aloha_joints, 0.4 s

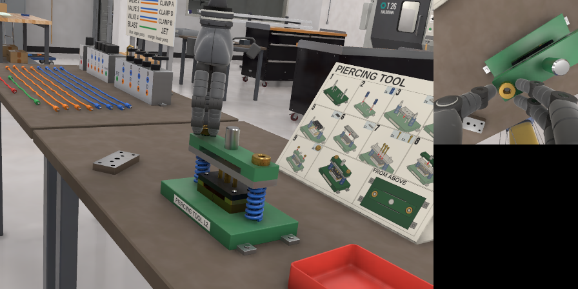R joints 127 27 -131 102 -61 27 -84, 788 -172 153, 0 1 -100, -44 -90 -1, 31, tips 0 -27 176, 15 26 178, -15 26 178. Torso joints 673. Base. Camera 427 -1002 360, 41 87 -27, 91 -40 10
[2.216, 0.472, -2.285, 1.780, -1.071, 0.470, -1.463, 0.20, 0.000, -0.027, 0.176, 0.015, 0.026, 0.178, -0.015, 0.026, 0.178, 0.673, 0.000, 0.000, 0.000]

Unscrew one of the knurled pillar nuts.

[2.157, 0.510, -2.188, 1.769, -1.166, 0.428, -0.678, 0.20, 0.000, -0.028, 0.176, 0.015, 0.026, 0.178, -0.015, 0.026, 0.178, 0.673, 0.000, 0.000, 0.000]
